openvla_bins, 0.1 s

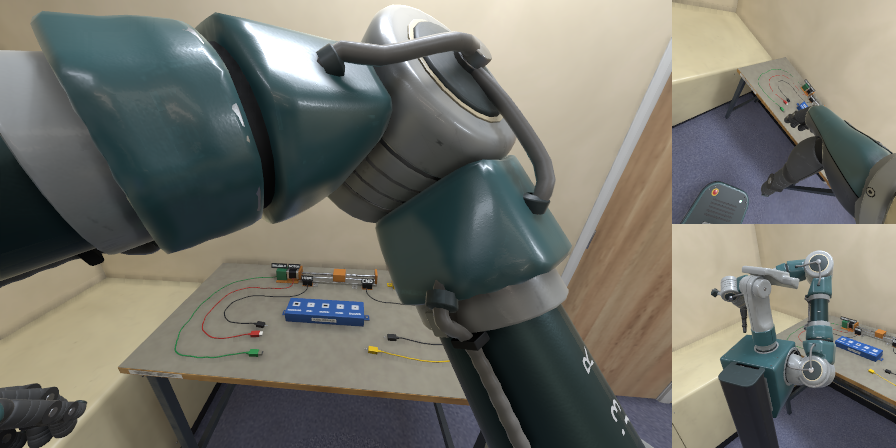R -245 197 133, 0 93 37, -27 -36 90, 96, tips 15 -12 123, 21 106 124, 4 106 125, -13 107 122, -28 104 102. Base. Head -17 23. Camera 657, 0 -92 -39

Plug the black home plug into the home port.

127 128 128 128 128 128 255 128 128 128 128 128 128 128 128 128 128 128 128 128 128 128 134 142 125 128 128
